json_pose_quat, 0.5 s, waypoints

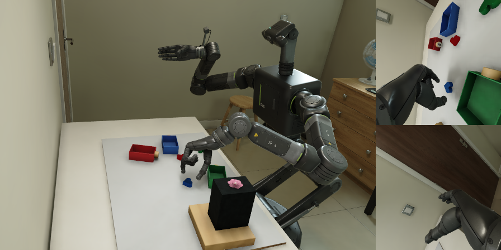R 523 -254 1169, 87 49 -1, 49 -86 -14, 96, tips 15 -12 123, 21 106 124, 4 106 125, -13 107 122, -28 104 102. L 610 339 915, 36 32 -87, -66 75 0, 25, tips 15 -19 125, 15 -74 125, 6 -43 74, -10 -40 66, -22 -39 60. Base. Camera 954 1085 1484, -35 -83 -44, -93 34 10
{"right": {"position": [0.523, -0.254, 1.169], "rotation": [0.226, -0.698, -0.131, -0.667], "gripper": 0.096, "thumb": [0.015, -0.012, 0.123], "index": [0.021, 0.106, 0.124], "middle": [0.004, 0.106, 0.125], "ring": [-0.013, 0.107, 0.122], "little": [-0.028, 0.104, 0.102]}, "left": {"position": [0.610, 0.339, 0.915], "rotation": [0.234, -0.341, 0.906, 0.088], "gripper": 0.025, "thumb": [0.015, -0.019, 0.125], "index": [0.015, -0.074, 0.125], "middle": [0.006, -0.043, 0.074], "ring": [-0.010, -0.040, 0.066], "little": [-0.022, -0.039, 0.060]}, "base": [0.000, 0.000, 0.000]}

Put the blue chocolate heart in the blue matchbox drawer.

{"right": {"rotation": [0.227, -0.698, -0.131, -0.667]}, "left": {"position": [0.614, 0.341, 0.893], "rotation": [0.235, -0.342, 0.906, 0.088], "gripper": 0.020, "thumb": [0.015, -0.024, 0.124], "index": [0.015, -0.072, 0.125], "middle": [0.007, -0.043, 0.074], "little": [-0.021, -0.039, 0.060]}}
